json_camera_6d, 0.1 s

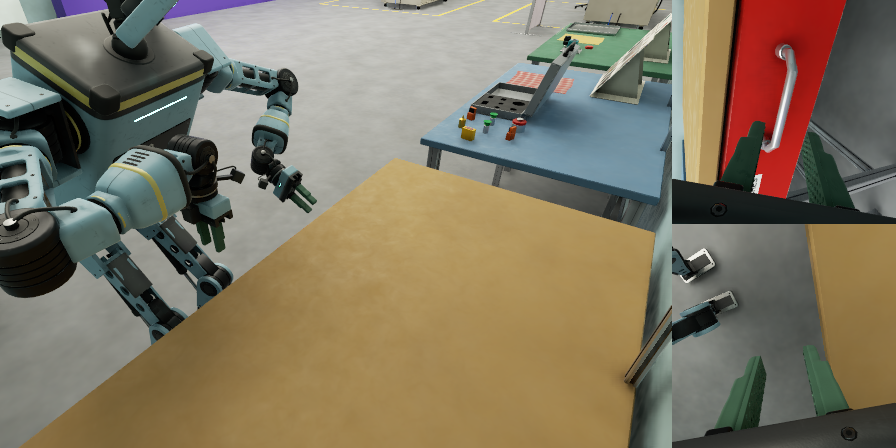R -268 39 898, 1 82 58, 82 32 -47, 34. L -80 -59 1269, 73 67 -13, -38 55 74, 34. Base. Camera 1438, -1 -81 -58
{"right": {"position": [-0.268, 0.039, 0.898], "rotation": [0.568, -0.482, 0.667, 0.823, 0.321, -0.469], "gripper": 0.034}, "left": {"position": [-0.080, -0.059, 1.269], "rotation": [-0.571, 0.490, -0.659, -0.380, 0.555, 0.740], "gripper": 0.034}, "base": [0.000, 0.000, 0.000]}

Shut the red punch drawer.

{"done": true}
